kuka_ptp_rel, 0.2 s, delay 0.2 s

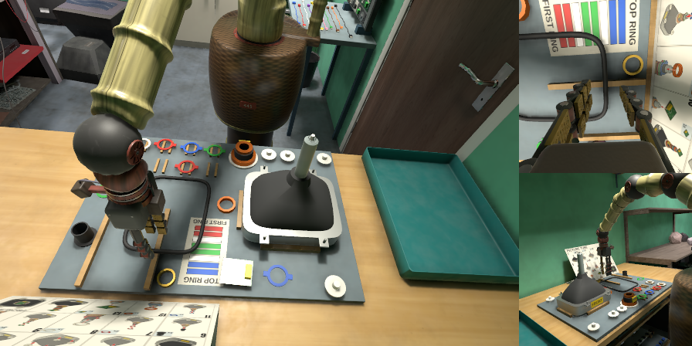R joints 9 55 17 54 0 54 -105, 792 -113 850, -1 0 -100, 99 11 -1, 46. Torso joints 252. Base. Camera 1040 96 1400, -66 -1 -75, -13 99 10

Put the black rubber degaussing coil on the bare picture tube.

PTP_REL {A1 0.01, A2 1.04, A3 0.43, A4 -0.38, A5 0.13, A6 -1.42, A7 -0.10}
GRIP(30.1)
